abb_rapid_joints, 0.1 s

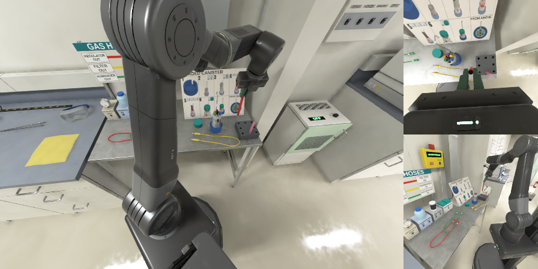R joints 80 29 68 14 69 -47, 147 -564 294, 27 -21 -94, -60 -80 0, 10. Torso joints 478. Base. Camera -115 -54 664, 46 -43 -78, -68 -73 0
MoveAbsJ [80.0,28.6,67.7,14.4,69.3,-46.8], vmax, fine, tool0;
g_MoveTo 10.4;
Set_torso [478.3];
Set_base [0.0,0.0,0.0];

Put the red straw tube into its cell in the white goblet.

MoveAbsJ [74.3,25.2,71.7,13.1,67.5,-41.1], vmax, fine, tool0;
g_MoveTo 0.4;
Set_base [0.1,0.0,0.0];
